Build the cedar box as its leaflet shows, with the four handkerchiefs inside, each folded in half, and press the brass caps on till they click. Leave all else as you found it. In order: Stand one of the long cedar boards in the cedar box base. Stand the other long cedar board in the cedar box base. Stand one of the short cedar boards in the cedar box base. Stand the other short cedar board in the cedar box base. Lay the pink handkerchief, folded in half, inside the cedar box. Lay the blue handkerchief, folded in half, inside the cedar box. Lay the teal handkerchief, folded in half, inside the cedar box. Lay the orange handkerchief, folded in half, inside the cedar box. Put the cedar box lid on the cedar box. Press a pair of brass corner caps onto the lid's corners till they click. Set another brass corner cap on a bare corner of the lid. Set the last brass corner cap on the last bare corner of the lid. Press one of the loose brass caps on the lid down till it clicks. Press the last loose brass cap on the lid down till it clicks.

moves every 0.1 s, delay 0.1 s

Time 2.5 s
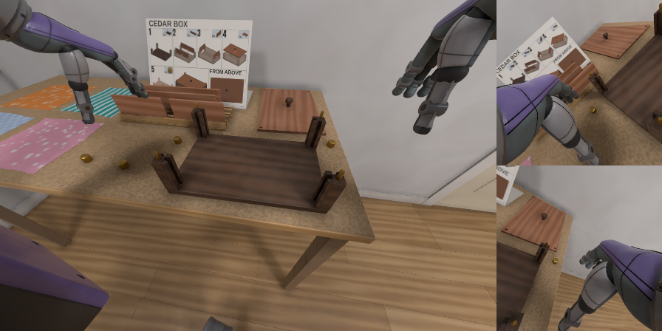C546 R558528306500600500539500592096t515488623i521606624m504606625r487607622e605501238 L435538327500600500461500408096t515512623i521394624m504394625r487393622e383542273 E523546

hold
E510499
E535495
E569490
E600486
E617484
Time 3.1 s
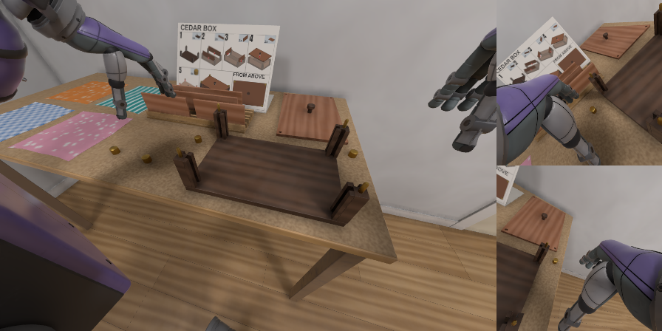C544 R578528286500600500563500577096t515488623i521606624m504606625r487607622e604502207 L466539341500600500437500423096t515512623i521394624m504394625r487393622e401543304 E540543

E616484
E595487
E560491
hold
hold
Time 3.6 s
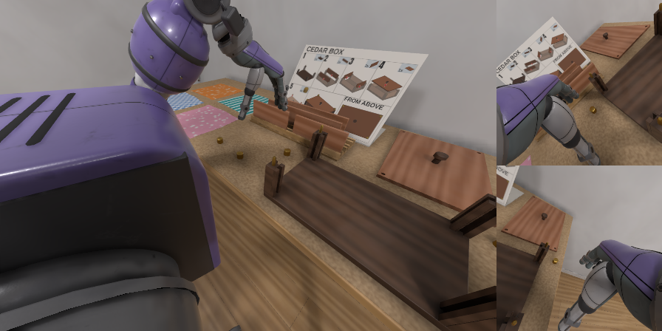C541 R594530252500600500588500547096t515488623i521606624m504606625r487607622e588504169 L512540346500600500412500453096t515512623i521394624m504394625r487393622e437544336 E562540

hold
hold
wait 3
R500497500e502503502 L500497500
R499491500e503503504 L500491500e500492500
R499485500e503499505 L499486500e499487499
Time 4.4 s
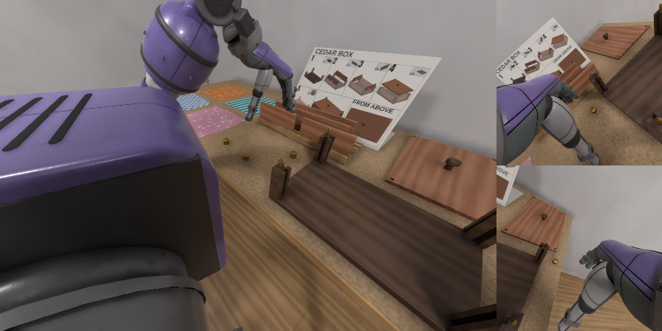C540 R594529251500600500589500546096t515488623i521606624m504606625r487607622e588506169 L514540346500600500411500454096t515512623i521394624m504394625r487393622e439544337 E563540

R499480500e502493505 L499481500e498481499
R500477500e501490505 L500477500e498476499
R500473500500500499500e500488506 L500472500e498471500
R500474500e500487506 L500474499500500499500e497473500
R500479500e499488504 L500479500e497478499
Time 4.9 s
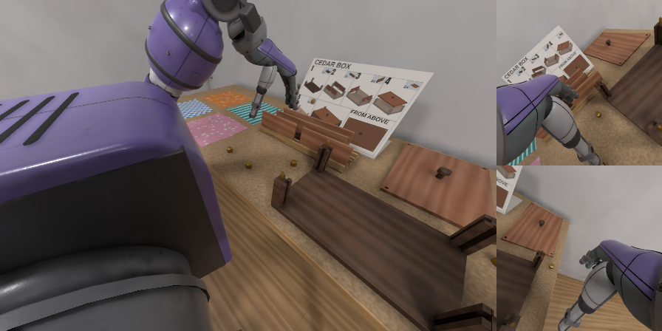C540 R597527252501600500589499546096t515488623i521606624m504606625r487607622e591511173 L516538347500600500411500454096t515512623i521394624m504394625r487393622e440541338 E563540

R500482500e499488503 L500482500e498480499
R500483500e499488502 L500483500e499481499
R500482500e499487502 L500482500e499480499
R500481500e499486502 L500480500e499478499
R500478500e499484503 L500478500e498476499
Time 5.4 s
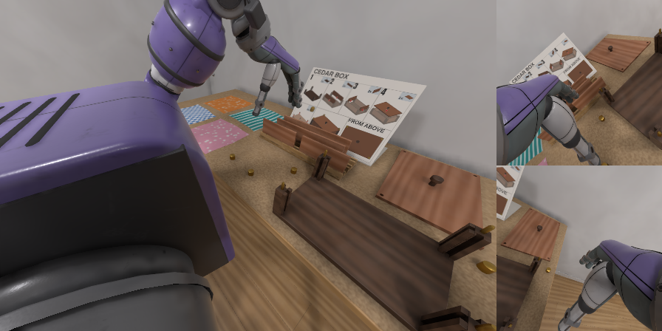C540 R599527253501600500589499546096t515488623i521606624m504606625r487607622e592514176 L518538348501600500411501454096t515512623i521394624m504394625r487393622e441540339 E563540

R500478500e498484503 L500478500e498476499
R500482500e499486502 L500482500e498480499
R500480500e499485502 L500480500e498478499
R500476500e498482503 L500477500e498475499
R500476500e498482503 L500476500e498474499
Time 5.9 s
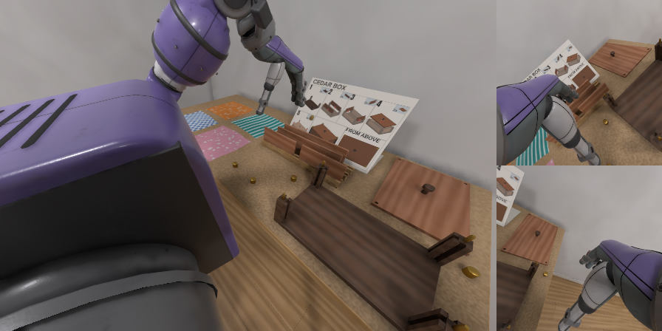C540 R601526254501600500589499546096t515488623i521606624m504606625r487607622e594517179 L520537349501600500411501454096t515512623i521394624m504394625r487393622e443540340 E563540

R500478500e498483503 L500477500e497475499
R500481500e498485502 L500480500e498478499
R500480500e498486503 L500480500e496476498
R501480501e497486503 L500481500e496476498
R501485501e497487502 L500484500e497480498
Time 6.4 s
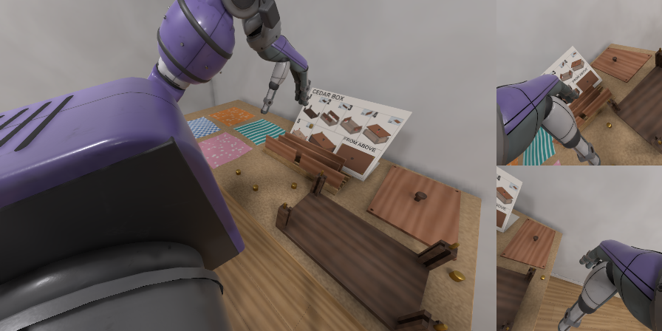C540 R604527256501600500589499546096t515488623i521606624m504606625r487607622e595520182 L523538350501600500411501454096t515512623i521394624m504394625r487393622e444538340 E563540

R501491500e498493502 L501490501e499486498
R501497500500500501500e499501504 L501497501500500501500e501493500
Re500504504 Le500497500
R500501500 L500500500
R499498500
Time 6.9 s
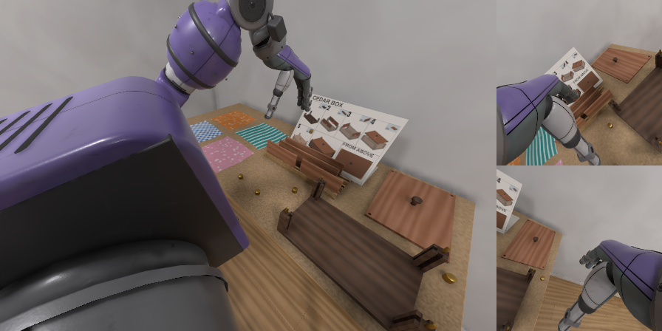C540 R606531257500600500589500546096t515488623i521606624m504606625r487607622e596525184 L525541351500600500411500454096t515512623i521394624m504394625r487393622e445539341 E563540

hold
hold
E490505
E465515
E431529
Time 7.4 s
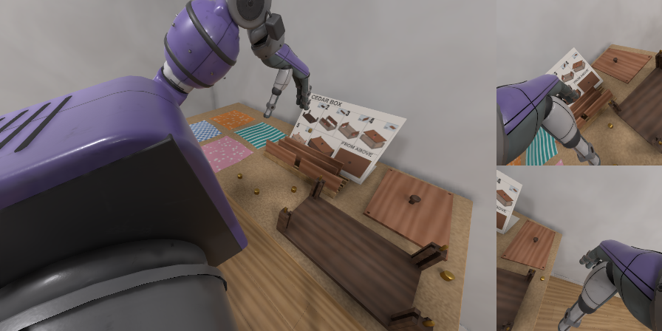C541 R605530261500600500587500550096t515488623i521606624m504606625r487607622e598524188 L520541353500600500413500450096t515512623i521394624m504394625r487393622e440539338 E561541

E403540
E390545
E399542
E427530
hold
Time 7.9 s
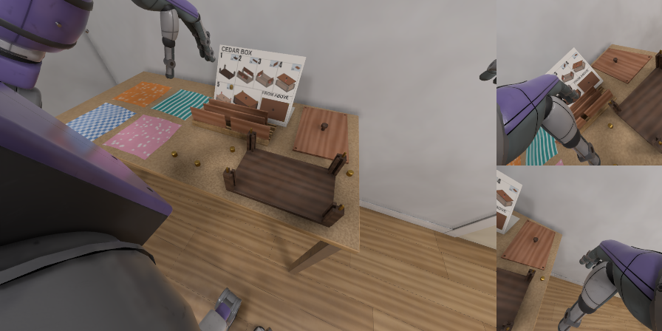C553 R576526309500600500552500585096t515488623i521606624m504606625r487607622e605520242 L458536349500600500448500415096t515512623i521394624m504394625r487393622e395534298 E532553

hold
hold
hold
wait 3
B502503505
B507509519
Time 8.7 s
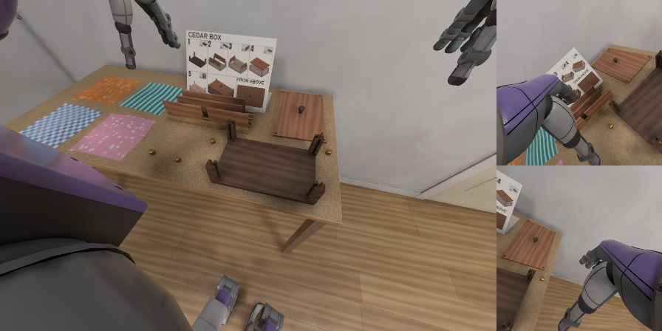C555 R571525314500600500547500588096t515488623i521606624m504606625r487607622e604519249 L451536346500600500453500412096t515512623i521394624m504394625r487393622e390534292 E529554

B513518537
B518525551
B520530559
B520530559
B517525551
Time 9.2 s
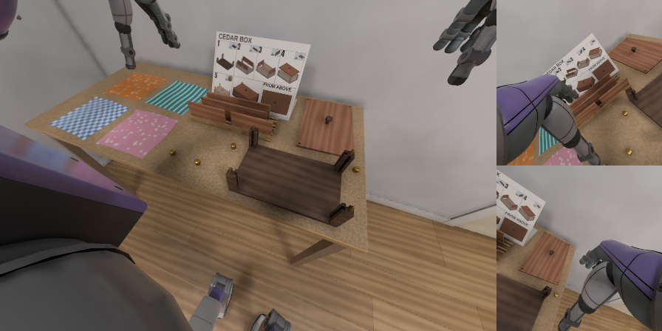C555 R571525314500600500547500588096t515488623i521606624m504606625r487607622e604519247 L451536346500600500453500412096t515512623i521394624m504394625r487393622e391534292 E529554

B513518538
B507509520
hold
hold
hold
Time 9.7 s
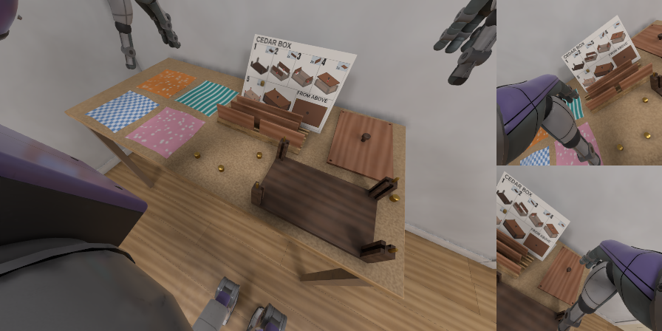C555 R571525314500600500547500588096t515488623i521606624m504606625r487607622e604519248 L451536346500600500453500412096t515512623i521394624m504394625r487393622e391534292 E529554

hold
hold
hold
hold
hold
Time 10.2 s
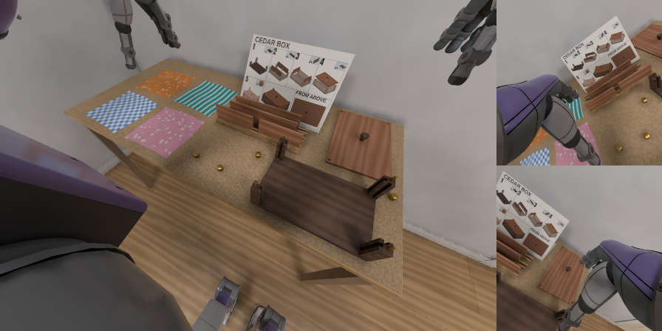C555 R571525314500600500547500588096t515488623i521606624m504606625r487607622e604519248 L451536346500600500453500412096t515512623i521394624m504394625r487393622e391534292 E529554

hold
Le503507504
Le506511507
Le507513508
Le509511509
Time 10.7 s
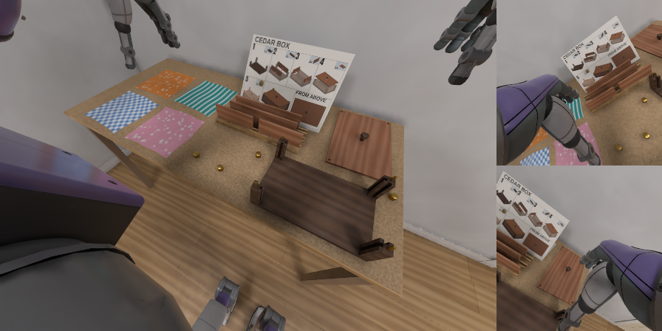C555 R571525314500600500547500588096t515488623i521606624m504606625r487607622e604519248 L451536346500600500453500412096t515512623i521394624m504394625r487393622e393537295 E529554

R501502498 L502502502t500495501i500505501m500506500r500506500
R503503496e505500493 L506504505t500489501i500511501m500511500r500511500
R506507492e509498486 L511509508t500489501i500512501m500512500r500512500
R509509488e512497480 L517511512t500488500i500512500m500512500r500512500
R511511485e514496474 L520515516t500488500i500511500m500512500r500512500
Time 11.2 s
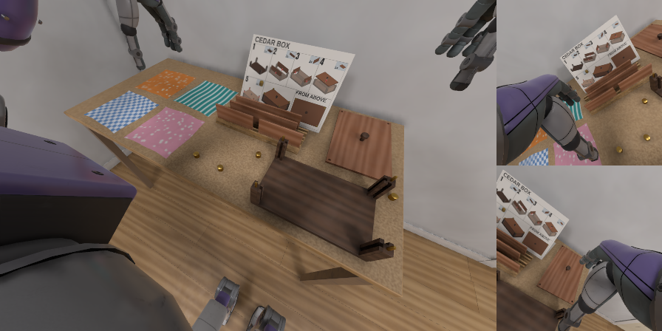C555 R573528311500600500547500588096t515488623i521606624m504606625r487607622e608519243 L455539350500600500453500412076t515499624i521408626m504407625r488407622e394535296 E529554

R514515482e515496469 L525520520t500488500i500511500m500512500r500512500
R515516480e515500467 L529521523t500488500i500511500m500512500r500512500
R516517480e513507470 L531522524t500489500i500511500m500512500r500512500
R515517479e511509471 L531522523t500490500i500512500m500512500r500512500
R515516479 L530522522t500491500i500511500m500511500r500511500
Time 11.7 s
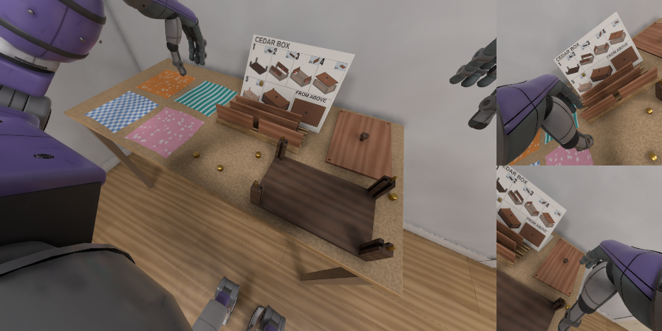C555 R580536301500600500547500588096t515488623i521606624m504606625r487607622e615520226 L468549360500600500453499412042t515483624i521425626m504425625r488425622e407545308 E529554

R516517479 L529522522t500491500i500506500m500505500r500505500
R516517479 L529522523t500497500i500504500m500504500r500503500
R515516480 L529522523t500496500
R515516480 L529522523t500497499i500503499m500502499
R515517479 L529522523501501500500t500498500i500500499m500501500
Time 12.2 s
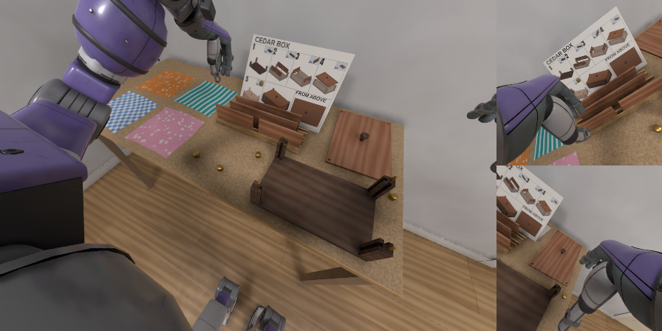C555 R589544290500600500547500588096t515488623i521606624m504606625r487607622e619526210 L484561373500600499453499412024t515473625i521434626m504434625r488433622e422552315 E529554

R516517479 L530522523i500499500m500499500
R516517479 L530522523m500499500
R515517480 L528522522
R515517479 L528523523
R515516479 L527523523
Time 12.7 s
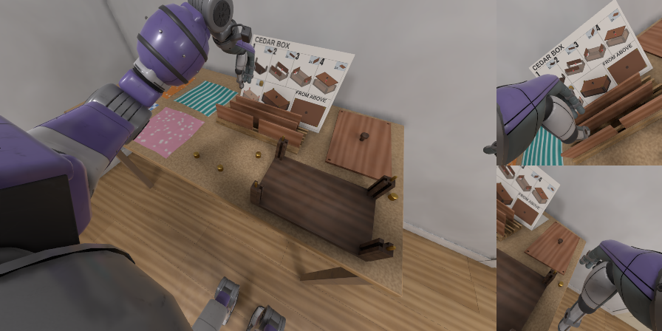C555 R597554279500600500547500588096t515488623i521606624m504606625r487607622e618528191 L500573385499600500452500412023t515472625i521434625m504434625r488433622e438556320 E529554

R515517479 L526525523
R515517480 L525526523
R516517479 L524529523
R516517479 L521530523
R514516481 L517529521
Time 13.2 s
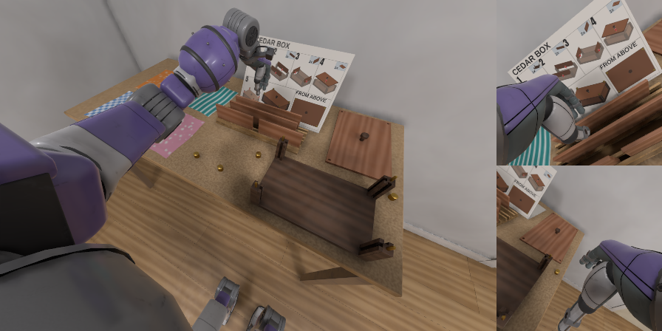C555 R606564267500600500547500588096t515488623i521606624m504606625r487607622e612527172 L514589398499600500452499412023t515472625i521434625m504434625r488433622e456556322 E529554

R512513484 L514525519
R509510487 L510521514
R507507490 L507515511
R504504494 L504510507
R502502498
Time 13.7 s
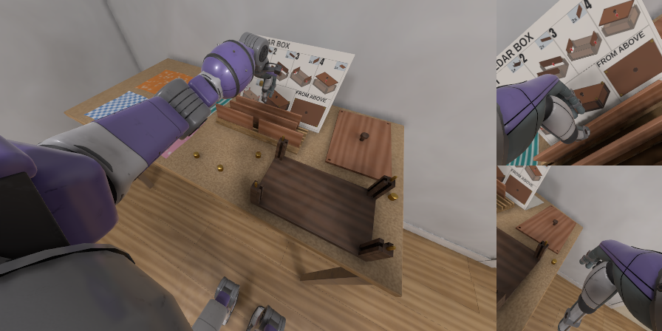C555 R611568261500600500547500588096t515488623i521606624m504606625r487607622e608524164 L519598405500600500452500412023t515472625i521434625m504434625r488433622e467553322 E529554

hold
hold
hold
L500504500
L500508500
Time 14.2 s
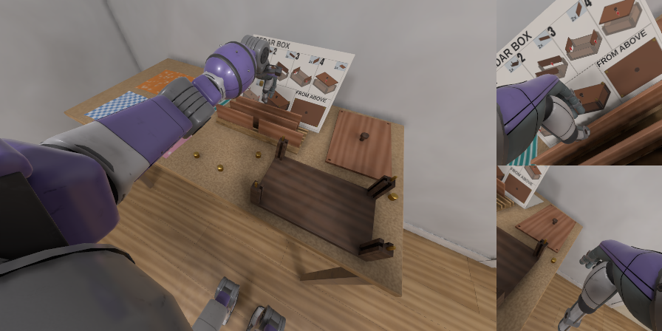C555 R611569261500600500547500588096t515488623i521606624m504606625r487607622e608524164 L520599406500600500452500412023t515472625i521434625m504434625r488433622e467554322 E529554

L500512500
L500515500
L500517500
L500516500
L500513499
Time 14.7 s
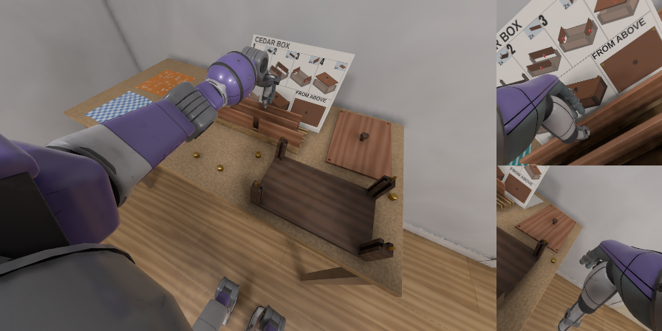C555 R611569261500600500547500588096t515488623i521606624m504606625r487607622e608524164 L519607406500600500452500412023t515472625i521434625m504434625r488433622e469556321 E529554

L500510500
L500506500
hold
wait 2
Lt500494500i500505500m500504500r500505500
hold
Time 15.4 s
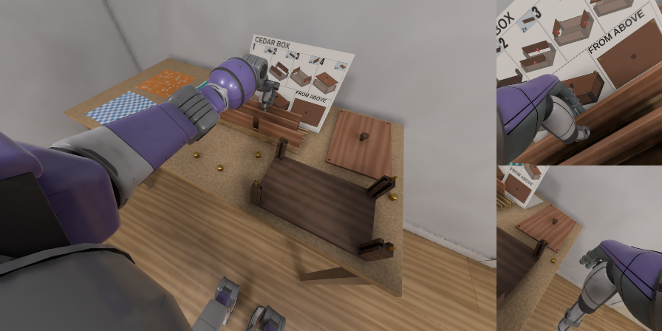C555 R611569261500600500547500588096t515488623i521606624m504606625r487607622e608524164 L520610405500600500452500412023t515472625i521434625m504434625r488434622e470556321 E529554

Lt500495500i500506500m500504500r500505500
Lt500495500i500506500m500504500r500505500
Lt500495500i500506500m500504500r500505500
Lt500495500i500506500m500504500r500505500
Lt500499500i500505500m500505500r500505500
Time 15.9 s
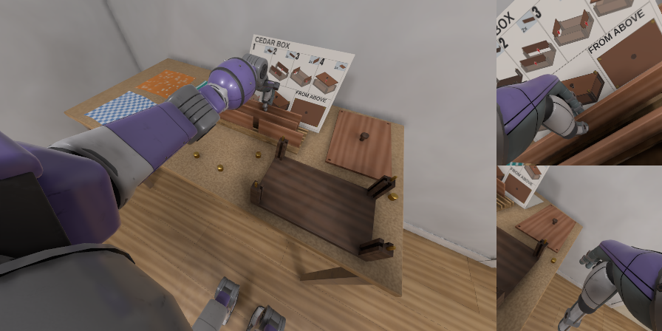C555 R611569261500600500547500588096t515488623i521606624m504606625r487607622e608524164 L520610406500600500452500412007t515464625i521443626m504441625r488442622e470556321 E529554

Li500501499r500506500
Lm500505500r500500499
Lt500498499m500505500
Lt500493498i500503499m500500499r500502499
Lt501485495i499507498m500502498r500501500
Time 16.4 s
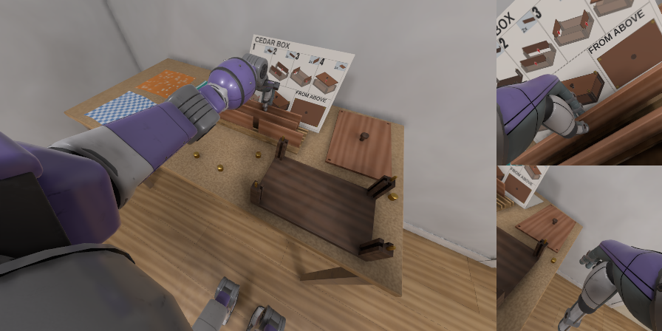C555 R611569261500600500547500588096t515488623i521606624m504606625r487607622e608524164 L520609406500600500452500412005t515466625i521444625m504446626r487444621e470556321 E529554

Lt502478492i499511496m500505497r500502499
Lt502476491i499512495m500507497r501503499
hold
Lt502478491
hold
Lr500504498
hold
L500497500
L500492500
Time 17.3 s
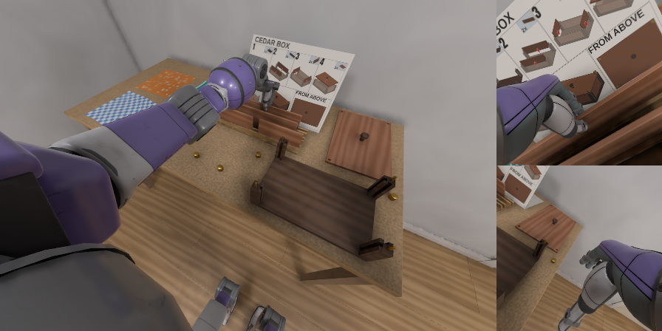C555 R611569261500600500547500588096t515488623i521606624m504606625r487607622e608524164 L520610405500600500452500412002t515463624i521445625m503445625r487445621e470556321 E529554

L500484500
L500478500
L500471500
L500465500
L500460500t501479492i499514495r500501500
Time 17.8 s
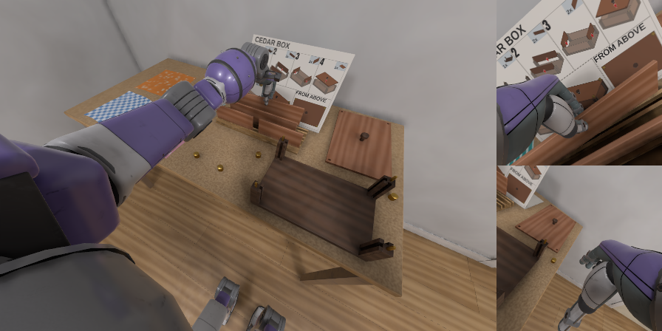C555 R611569261500600500547500588096t515488623i521606624m504606625r487607622e608524164 L519599405500600500452500412002t516463624i521445625m503446625r487447621e467554322 E529554

L501460500
L501461499
L502461497
L506467490
L512476480e494498501
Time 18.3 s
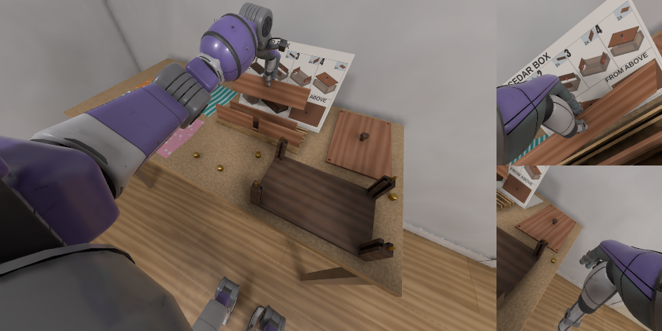C555 R611569261500600500547500588096t515488623i521606624m504606625r487607622e608524164 L520578404500600501452500412002t515463624i520445626m503446625r487447621e466547324 E529554

L517488472
L520496468
L520500467499500500500
L520500466
L520500466
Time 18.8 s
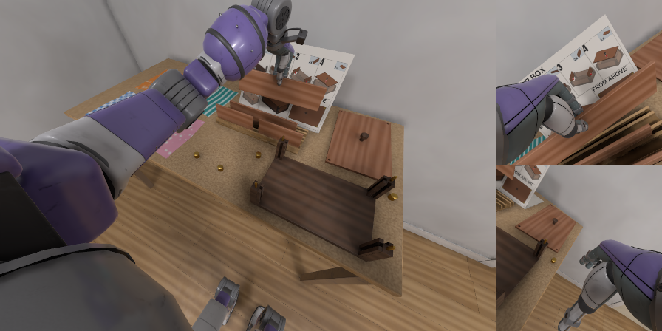C555 R611569261500600500547500588096t515488623i521606624m504606625r487607622e608524164 L530574389500600500452500412002t515463624i520445626m503446625r487447621e464553323 E529554

L520500467
L521500466
L521500466
L520500467
L520500467t500480492i500515493r501502499
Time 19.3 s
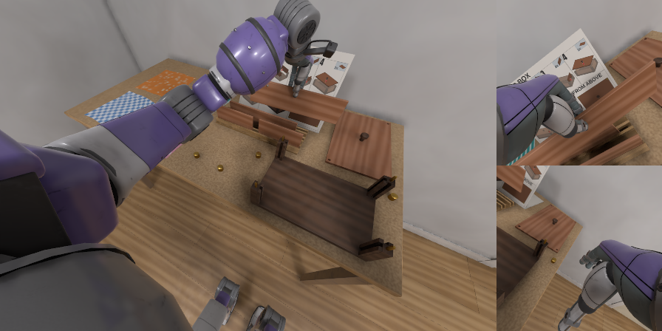C555 R611569261500600500547500588096t515488623i521606624m504606625r487607622e608524164 L541574371500600500452500412002t515463624i520445626m503446625r487447621e468558320 E529554

L520501467e511504497
L521500466
L520499467
L520500467
L520501466
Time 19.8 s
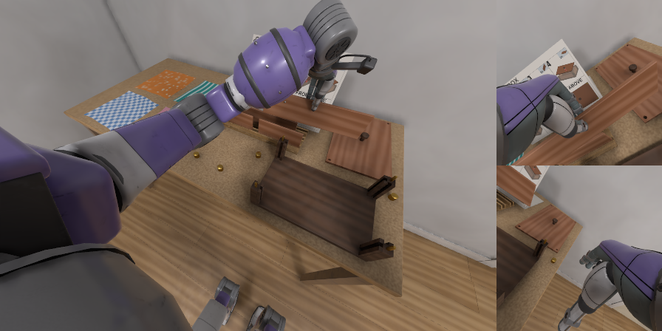C555 R611569261500600500547500588096t515488623i521606624m504606625r487607622e608524164 L553574351500600500452500412002t515463624i520445625m503446625r488447621e475560318 E529554

L520500467e517500494
L521499467e515493498
L521499467e513487501
L519502469e511486502
L515504475500499500500e509488501
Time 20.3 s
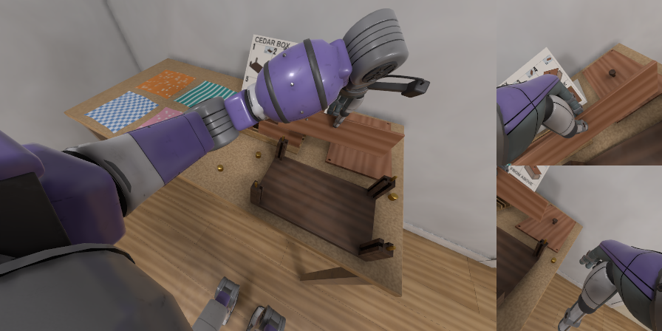C555 R611569261500600500547500588096t515488623i521606624m504606625r487607622e608524164 L563574336500600500452500412002t515463624i520445625m503446625r488447621e483557317 E529554

L510508483e505493501
L505511492e500497501
L501510498e497500501
Le497500501
hold
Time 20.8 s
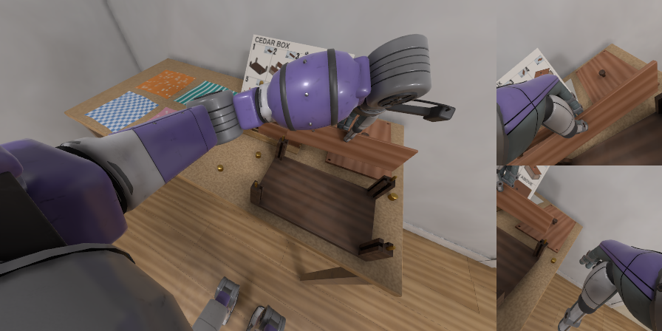C555 R611569261500600500547500588096t515488623i521606624m504606625r487607622e608524164 L566579330500600500453500412002t515463624i520445625m503446625r488447621e483555317 E529554

hold
Lt499480492i500514494m501506496r500501500
L500501500500501500500
L500503500500502499500
L500505500500503499500
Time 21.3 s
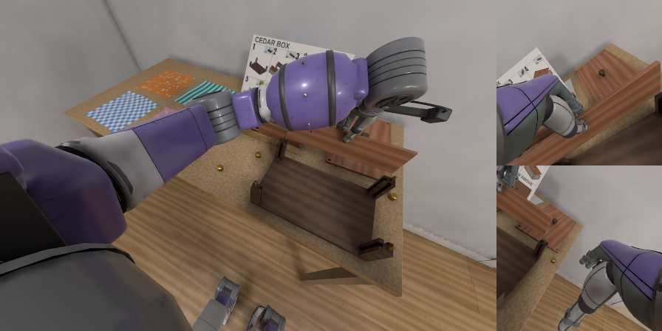C555 R611569261500600500547500588096t515488623i521606624m504606625r487607622e608524164 L566580330501600500451501413002t515463625i521445625m504446624r488446621e483556317 E529554

L499507500500503499500
L499508500500504499500
L499508501500505498500
L499508501500504498500
L500506500500503499500
